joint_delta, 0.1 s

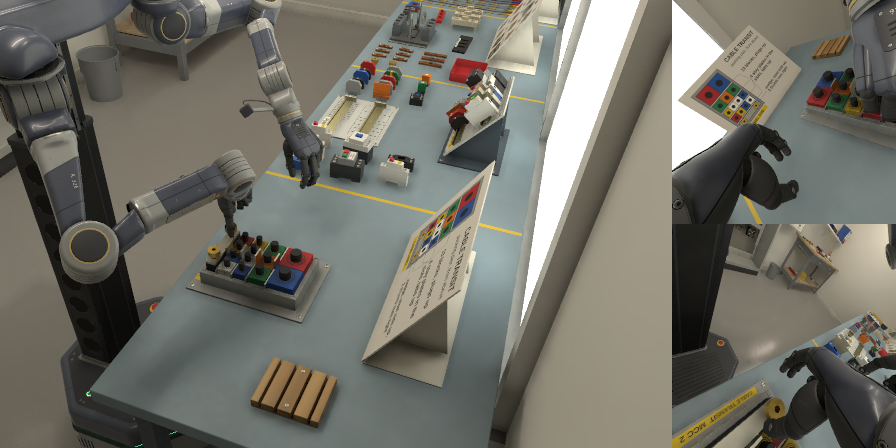R joints 35 55 -88 96 87 -77 -63, 342 -12 92, 0 0 -100, -49 87 0, 68, tips 15 3 124, 24 87 125, 6 87 125, -10 40 66, -21 39 60. L joints 61 80 -107 114 53 -46 36, 447 152 131, 0 -1 -100, -86 50 0, 36, tips 14 -22 124, 24 -72 126, 6 -72 126, -10 -40 66, -21 -39 59. Torso joints 638. Base. Camera 877 -953 960, -22 74 -63, 95 32 5

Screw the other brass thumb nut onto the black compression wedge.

R506493490520489504515487t500506500i500500500m500500500r500500500l500500500 L501500500501500500500501t500500500i500500500m500500500r500500500l500500500 B500500500
